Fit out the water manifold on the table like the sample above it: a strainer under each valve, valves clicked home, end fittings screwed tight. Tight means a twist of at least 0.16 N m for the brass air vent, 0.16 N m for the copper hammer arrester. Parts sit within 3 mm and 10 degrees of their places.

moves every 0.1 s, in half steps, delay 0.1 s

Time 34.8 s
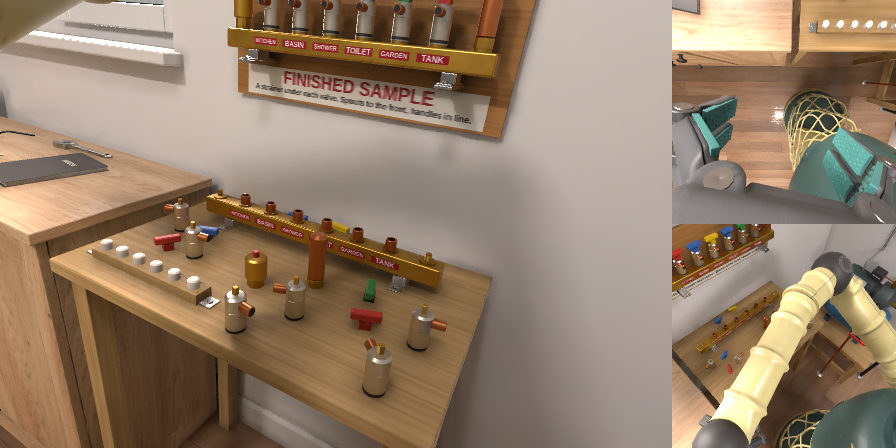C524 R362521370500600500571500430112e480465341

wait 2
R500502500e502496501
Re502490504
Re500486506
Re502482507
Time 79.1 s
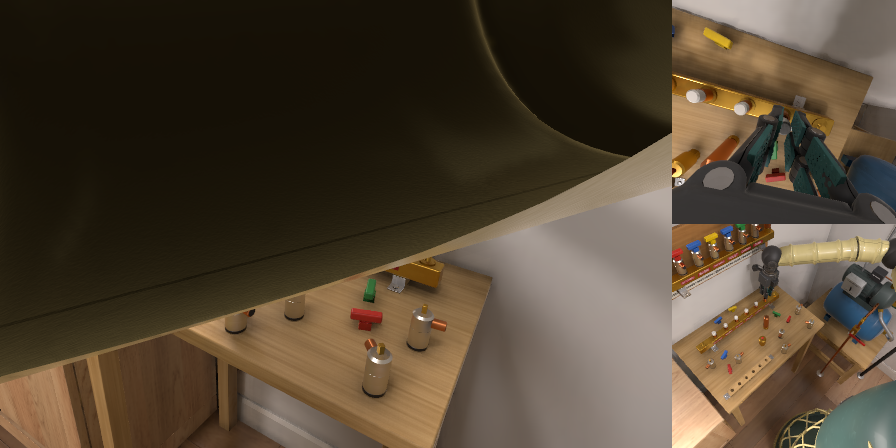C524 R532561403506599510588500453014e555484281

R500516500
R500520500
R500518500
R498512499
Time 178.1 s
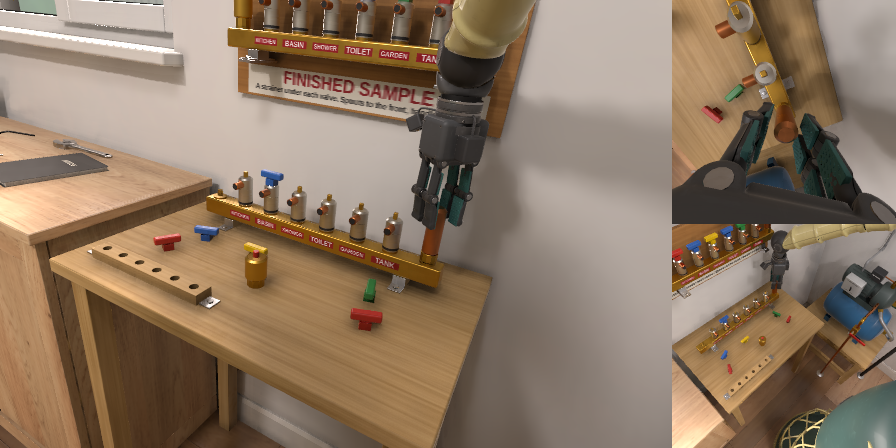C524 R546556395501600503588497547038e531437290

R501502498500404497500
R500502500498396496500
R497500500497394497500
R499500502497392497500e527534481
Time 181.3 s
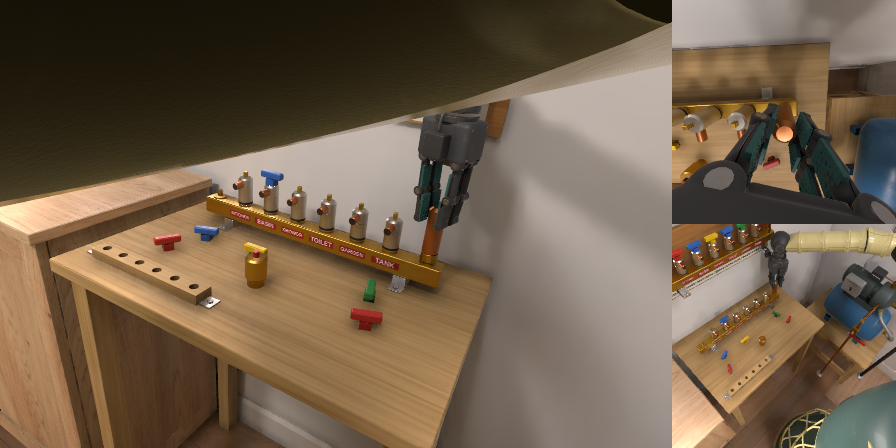C524 R547556395502600503567501426026e556477275

R500500500500522500500
R500500500502554501500
R500500500502580501500e492478506
R500500500503596503500
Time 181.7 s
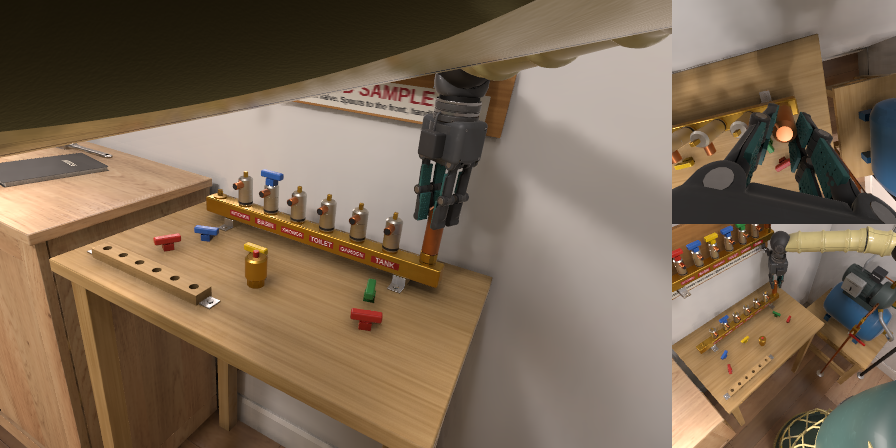C524 R546556395502600502528502404026e555474276

R500500500505602504500
R500500497505604504500
R500500497505604504500
R500500497503604503500
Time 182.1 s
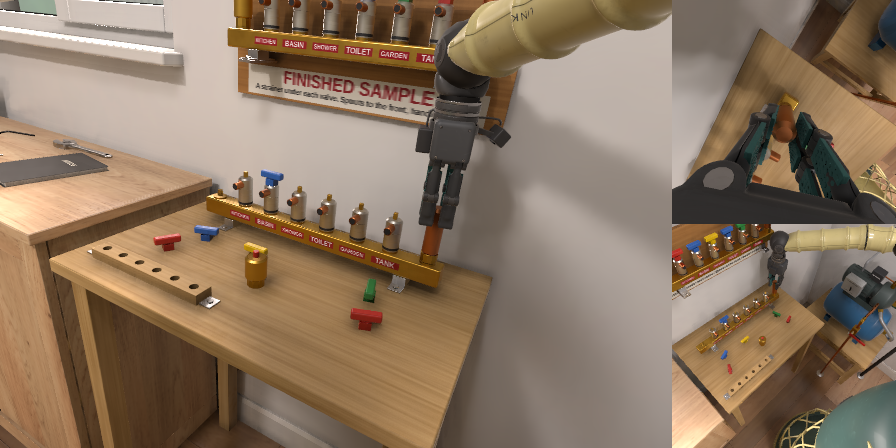C524 R547556395501600503451503413026e553470277

R500500497503604503500
R498500496503602503500
R500500494502602501500
R498500493502604501500
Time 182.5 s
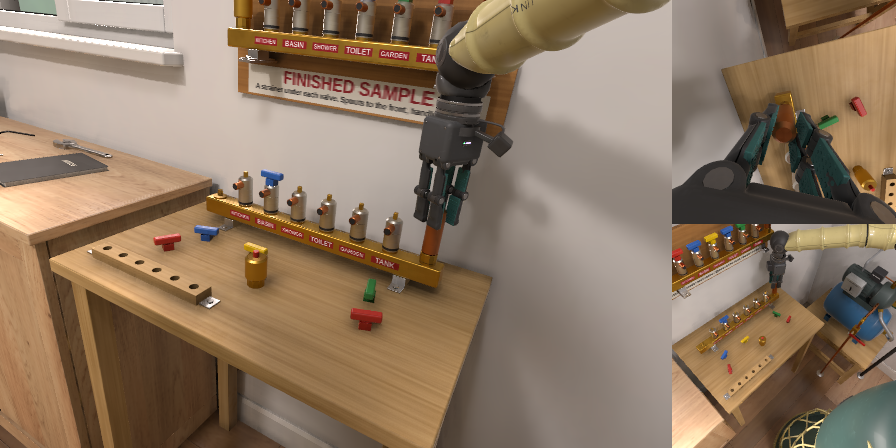C524 R547556395502600503404502474026e551465278

R497500495502604501500
R497500495500604503500
R497500495502602504500e482466511
R497500495502602504500
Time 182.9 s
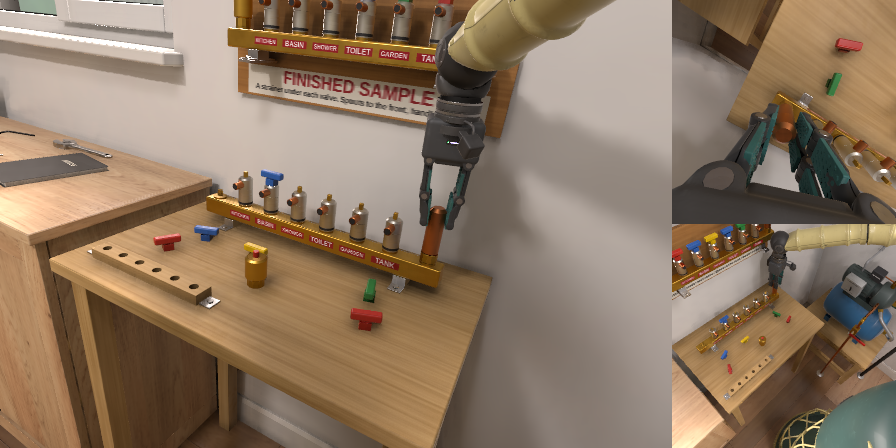C524 R547556395502600504413500550026e548458279

R497500495499604504500
R495500496500604506500
R495500496502604504500
R495498496502604504500
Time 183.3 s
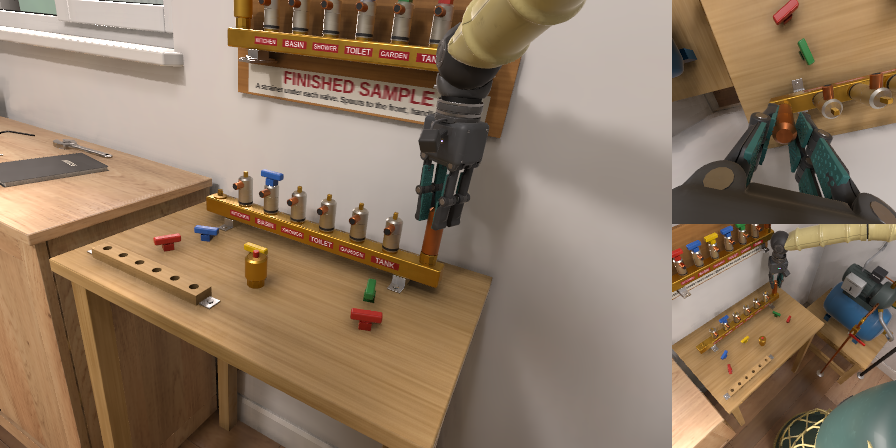C524 R547556395502600504466497594026e544451282

R495498496502606504500
R495498496502608504500
R495498496502608504500
R495498496502610504500
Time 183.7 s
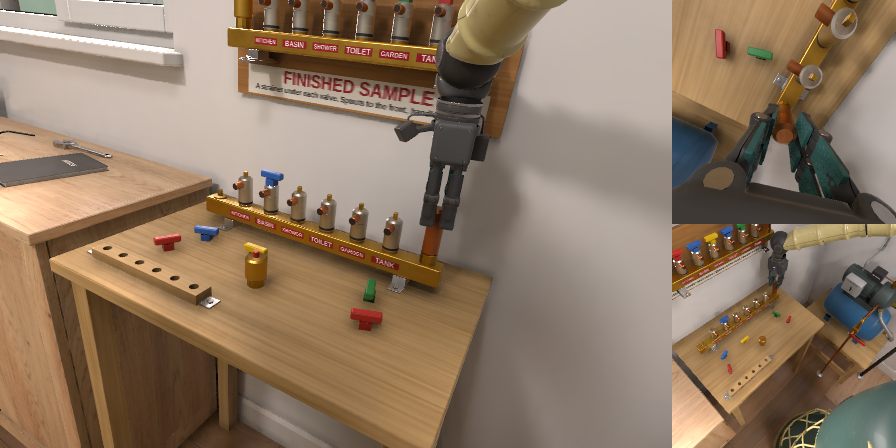C524 R547556395502600503545497589026e538444286

R497498497503608503500e462458523
R497498497503588503500e458458525
R497498497502566501500
R498498496503540500500e475476510
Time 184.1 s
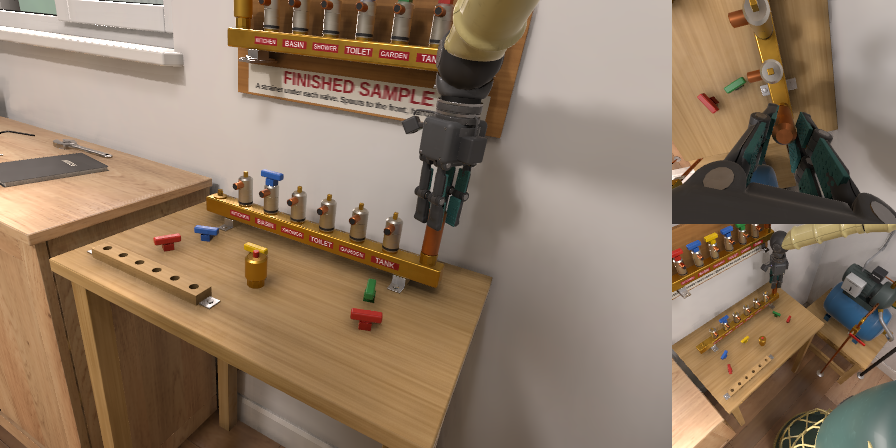C524 R547556395502600503590497543026e530436292

R498498496500514500500
R498498496500504500500
hold
R497498497500502500514
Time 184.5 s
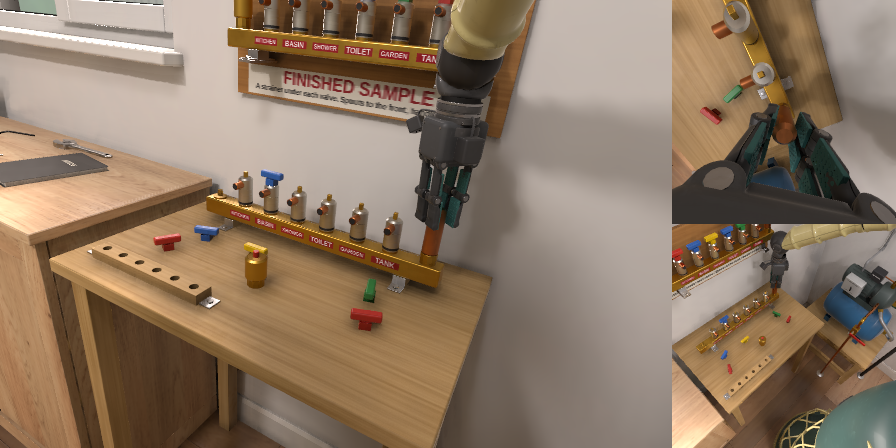C524 R547556395502600503593497538025e528435292

R497498497500502500513
hold
hold
R500498500
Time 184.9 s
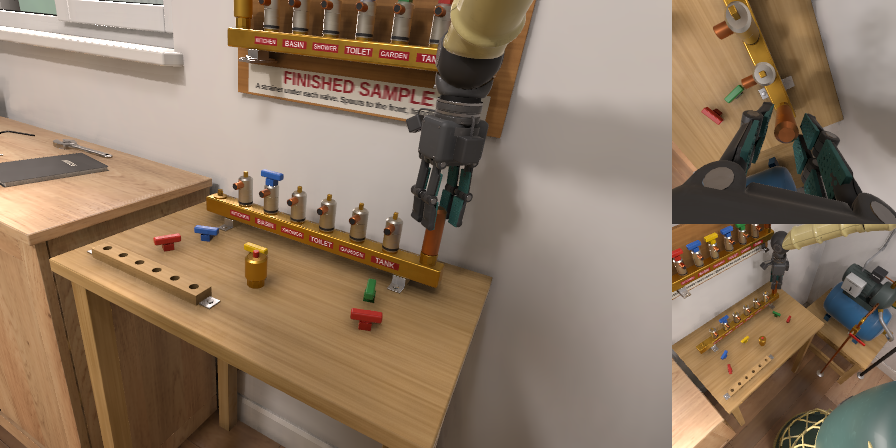C524 R547556395502600503593497537038e528435292

R500488500
R498474499
R498466496500496500500
R498466490500488500500
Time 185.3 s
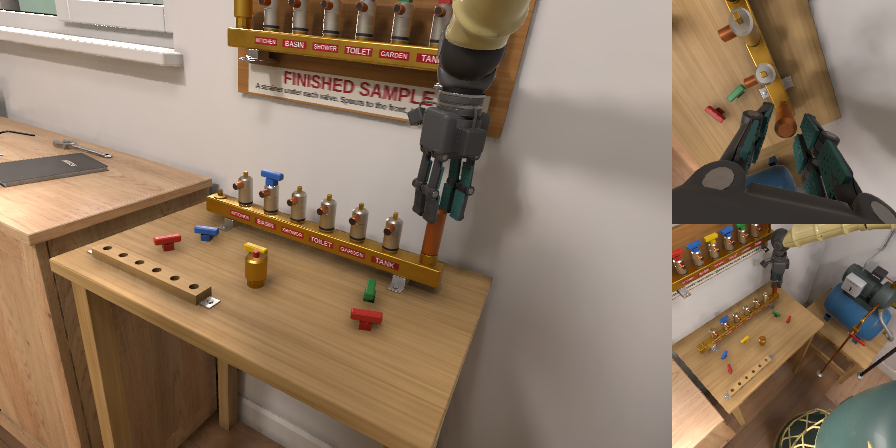C524 R546550394502600503592497539038e528433290

R489472482502468501500
R474480475502446501500
R455488475502426501500
R437496481500412503500
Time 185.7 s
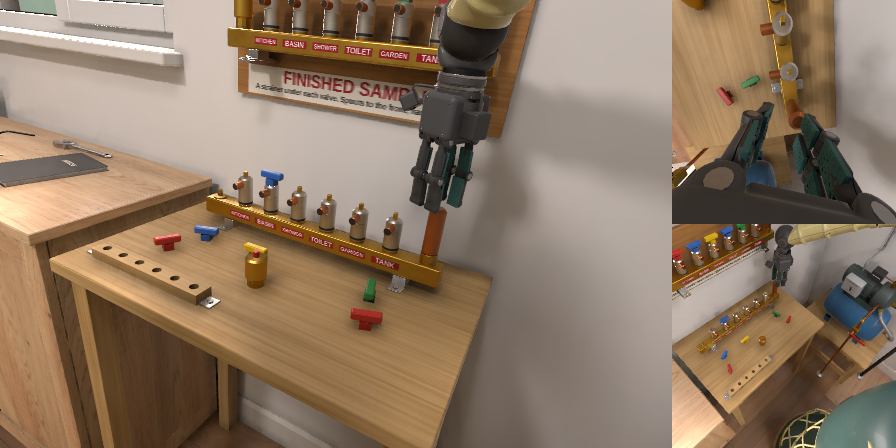C524 R541546389500600505571497570038e532432281

R429502487500404503500
R428508491499404504515
R430510493499404504500
R433512495499402504500
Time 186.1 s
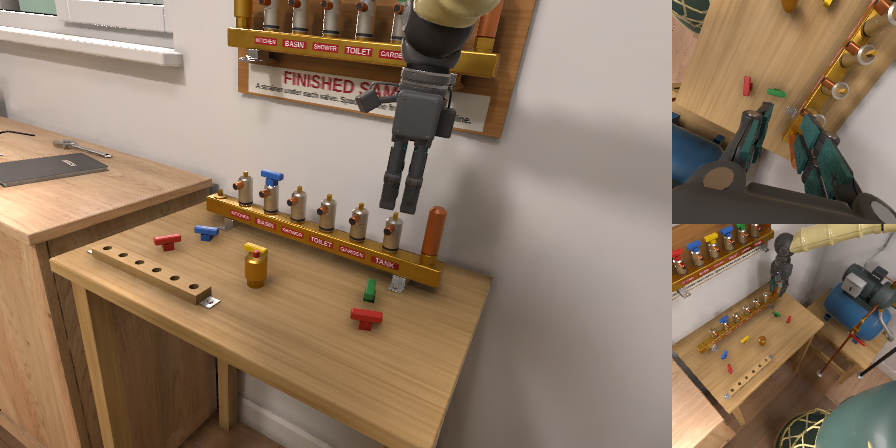C524 R524548387495600502495498600054e538438277

R434512497499402504500
R433514498497404503500
R433514501499404502500
R435516502499404502500
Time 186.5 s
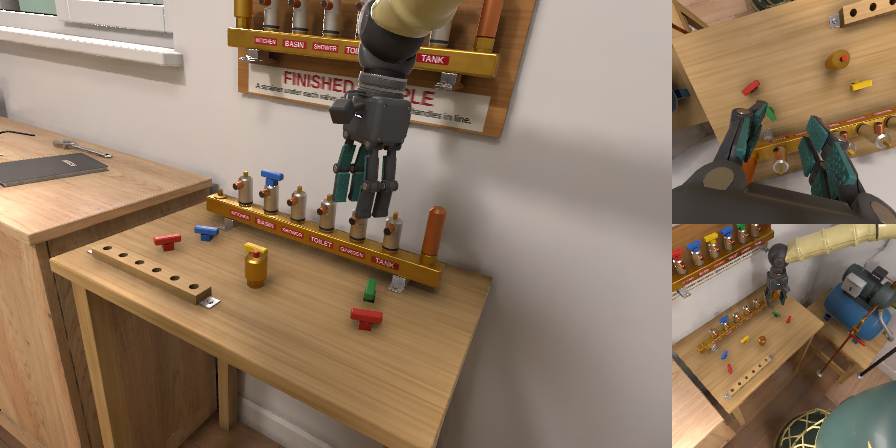C524 R511551386494600497435498576053e541445281

R436518501499404502500
R436518501499404502500
R435518502497404500500
R434520504497402500500
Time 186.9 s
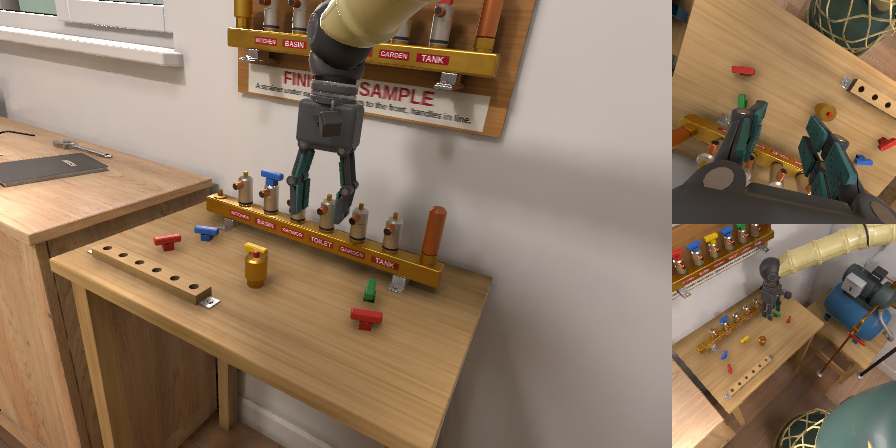C524 R497555386498600492401499511053e541452288

R434524504498402499500
R434526504500404500500
R437528506500408500500
R441530507500412500500
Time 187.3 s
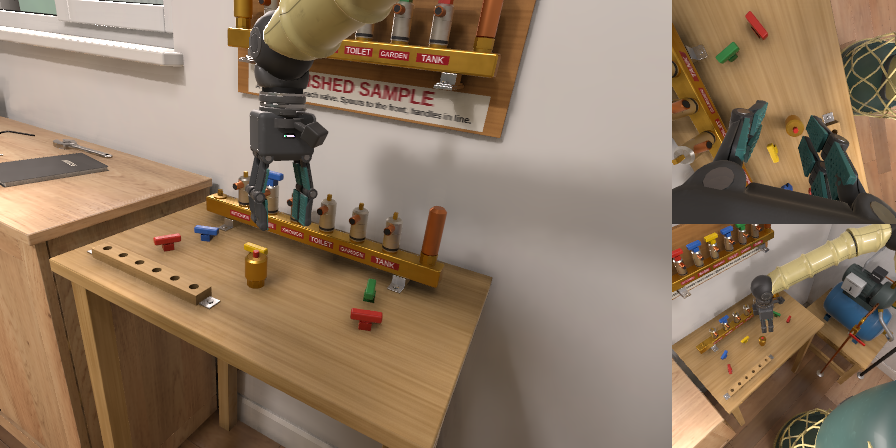C524 R480561388506600493424500434053e539457297

R459530505500426500500
R478528505500442500500
R493524502500468500500
R497518500502490501500
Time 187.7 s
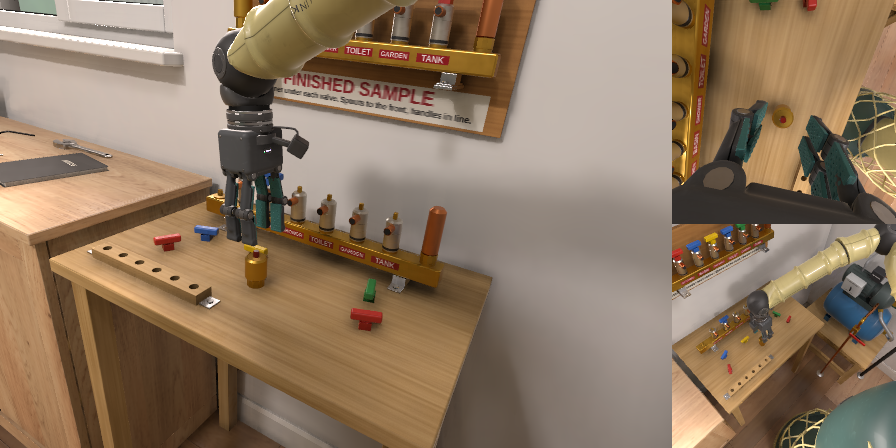C524 R476567388508600495452500412053e538462302

R500510500
R501506498500500500500
hold
hold
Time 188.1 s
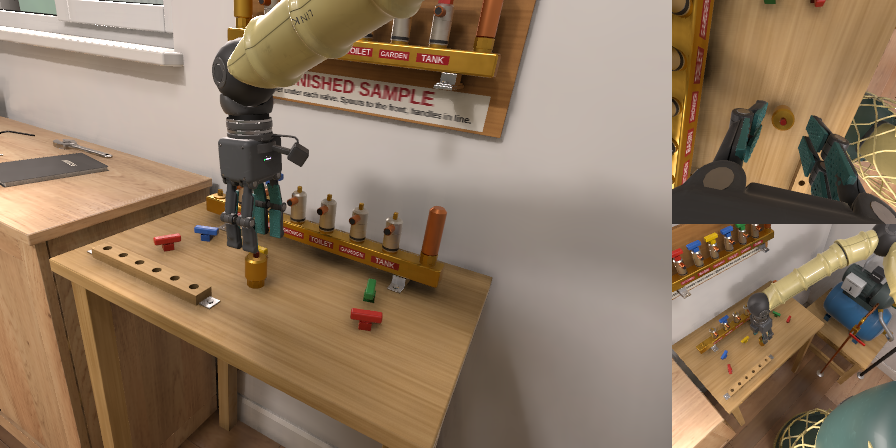C524 R476569388508600496453500412054e538463302

hold
R497508500
R497522500
R500538500
R500544500
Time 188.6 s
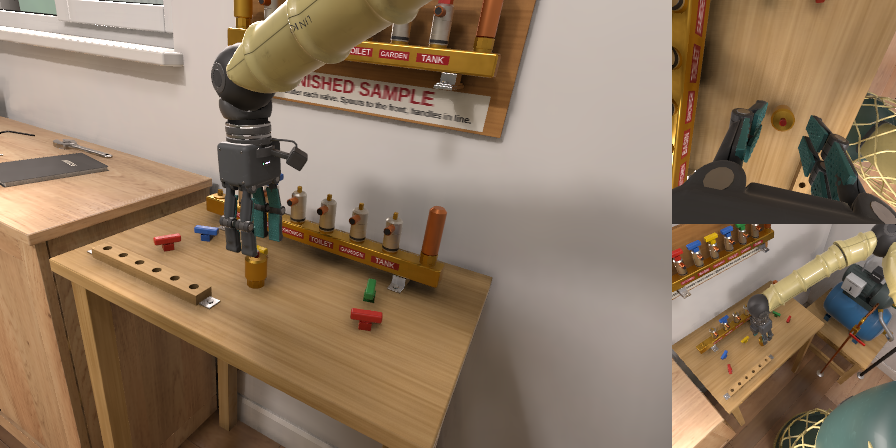C524 R476572388508600496453500412053e538465304

R500536500
R498522499500500500473
R500510500
hold
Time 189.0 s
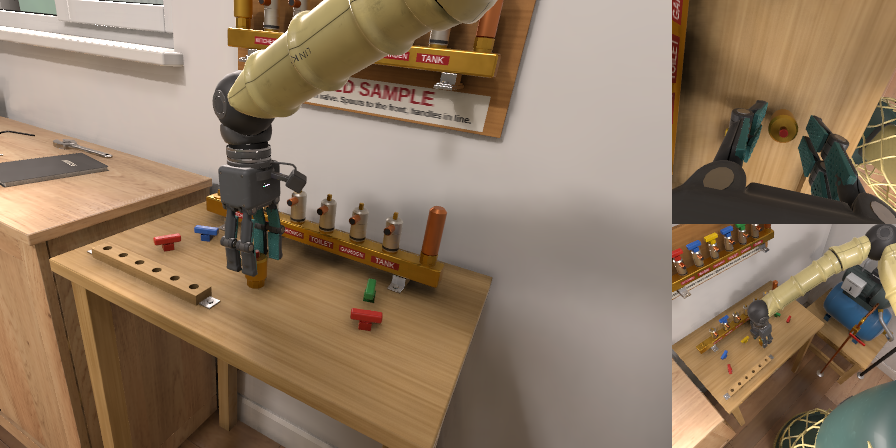C524 R476579388507600496453500412033e538468306

hold
R499498502
R499488502501500498492
R495474503
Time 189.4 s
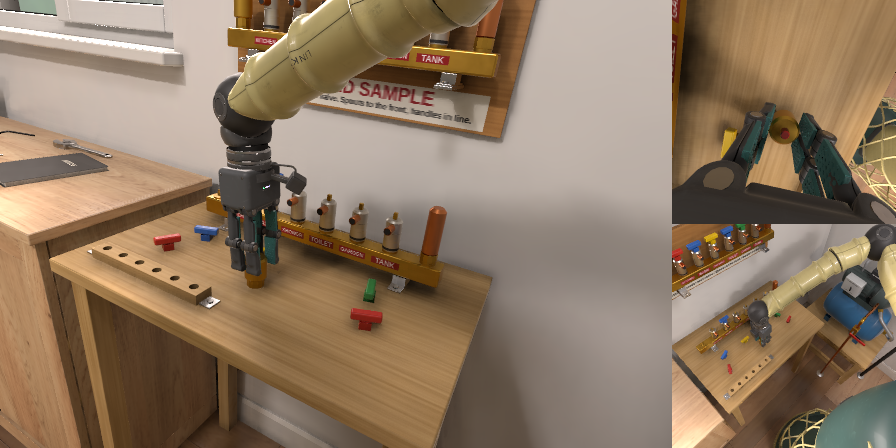C524 R476577388508600496453500412034e538468305

R482460521500492500500
R466454542499480502500
R454452563498460499500
R445452579500442500500
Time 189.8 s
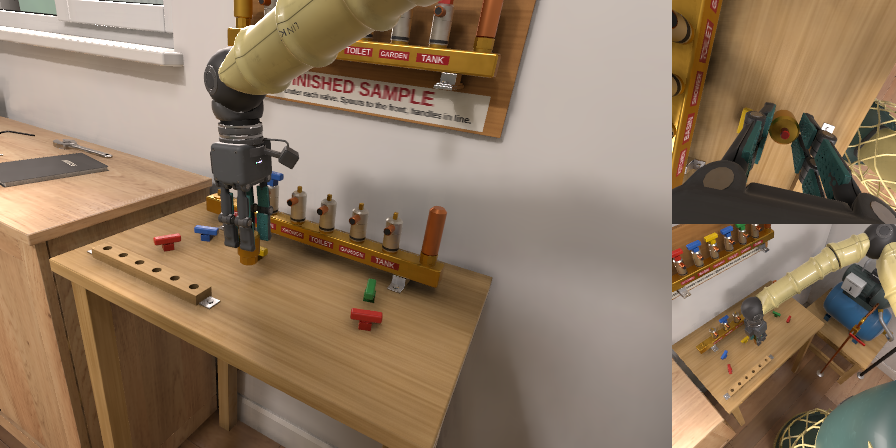C524 R469569397508600497469500405034e533464311

R442456587500430500500
R441460591502424501500
R442466595503418500500
R445468598501416498500
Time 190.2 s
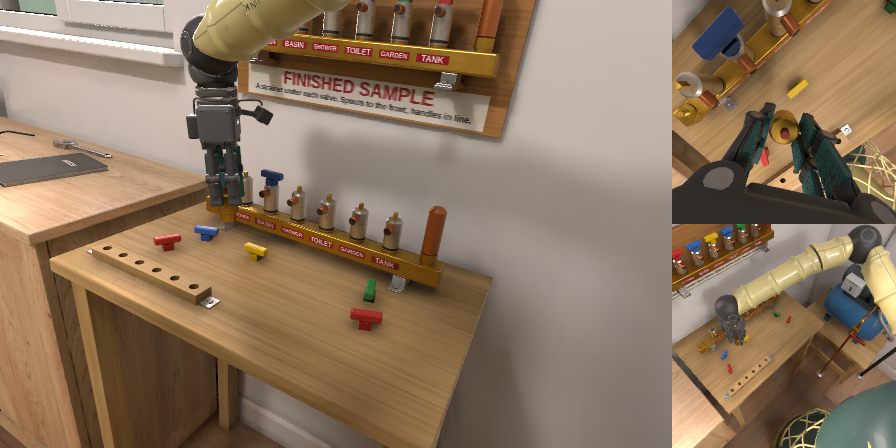C524 R455559420508600502534499406034e522467325

R448472601501416498500
R453478602502420501500
R466488595502430501500
R481498584503444500500
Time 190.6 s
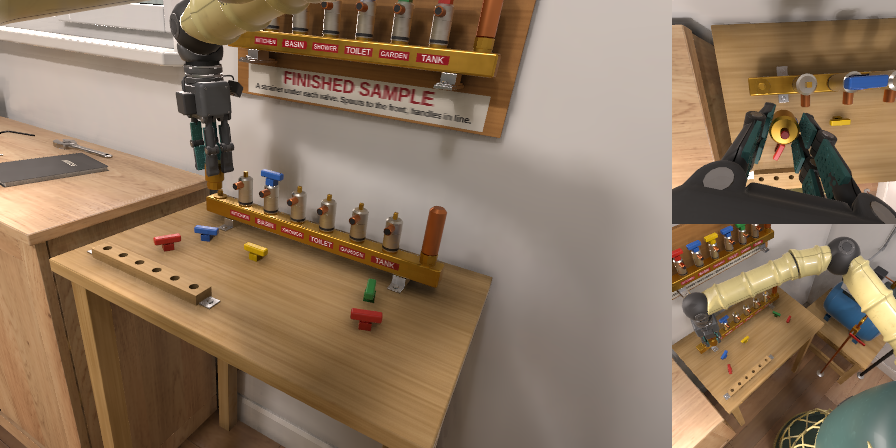C524 R446555439505600505576499435034e509475338

R496506560503460500500
R507512538503476500500
R508514518503488500500
R503514505
